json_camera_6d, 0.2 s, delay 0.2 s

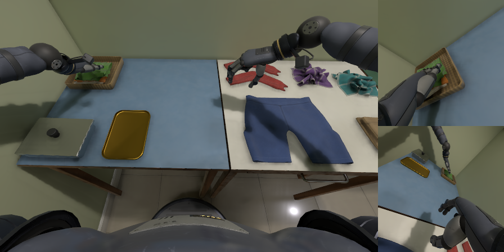R 191 -162 561, -13 51 85, -96 -29 2, 60, tips 15 9 124, 24 84 125, 6 84 125, -10 40 66, -22 39 59. L -413 -181 669, 0 55 83, 12 83 -55, 28, tips 56 -104 74, 27 -140 101, 4 -154 102, -18 -144 97, -40 -123 85. Base. Head 0 57. Camera 507, 0 -54 -84
{"right": {"position": [0.191, -0.162, 0.561], "rotation": [-0.263, 0.811, -0.523, -0.956, -0.293, 0.025], "gripper": 0.060, "thumb": [0.015, 0.009, 0.124], "index": [0.024, 0.084, 0.125], "middle": [0.006, 0.084, 0.125], "ring": [-0.010, 0.040, 0.066], "little": [-0.022, 0.039, 0.059]}, "left": {"position": [-0.413, -0.181, 0.669], "rotation": [0.993, -0.098, 0.064, 0.117, 0.828, -0.549], "gripper": 0.028, "thumb": [0.056, -0.104, 0.074], "index": [0.027, -0.140, 0.101], "middle": [0.004, -0.154, 0.102], "ring": [-0.018, -0.144, 0.097], "little": [-0.040, -0.123, 0.085]}, "base": [0.000, 0.000, 0.000], "head": [-0.001, 1.000]}

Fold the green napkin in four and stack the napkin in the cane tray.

{"right": {"position": [0.191, -0.162, 0.561], "rotation": [-0.263, 0.811, -0.523, -0.956, -0.293, 0.025], "gripper": 0.061, "thumb": [0.015, 0.009, 0.124], "index": [0.024, 0.085, 0.125], "middle": [0.006, 0.084, 0.125], "ring": [-0.010, 0.040, 0.066], "little": [-0.021, 0.039, 0.059]}, "left": {"position": [-0.413, -0.152, 0.694], "rotation": [0.995, -0.088, 0.054, 0.103, 0.806, -0.582], "gripper": 0.028, "thumb": [0.056, -0.104, 0.074], "index": [0.026, -0.142, 0.099], "middle": [0.004, -0.153, 0.102], "ring": [-0.018, -0.144, 0.097], "little": [-0.040, -0.123, 0.085]}, "base": [0.000, 0.000, 0.000], "head": [-0.001, 0.999]}
